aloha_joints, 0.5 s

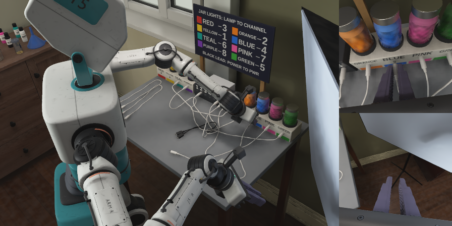R joints 106 88 -110 134 55 -60 -124, 470 -350 952, 65 0 -76, 0 -100 0, 17. L joints 90 0 -123 58 65 -63 -79, 683 102 825, 56 30 -77, 47 -88 0, 11. Torso joints 342. Base. Camera 120 -908 1801, 16 77 -62, 96 -27 -9
[1.577, 0.008, -2.150, 1.007, 1.140, -1.107, -1.370, 0.08, 1.856, 1.536, -1.926, 2.334, 0.967, -1.054, -2.173, 0.13, 0.342, 0.000, 0.000, 0.000]

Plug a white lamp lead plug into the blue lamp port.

[1.557, 0.000, -2.149, 0.917, 1.133, -1.083, -1.426, 0.00, 1.855, 1.530, -1.927, 2.331, 0.967, -1.054, -2.170, 0.13, 0.342, 0.000, 0.000, 0.000]
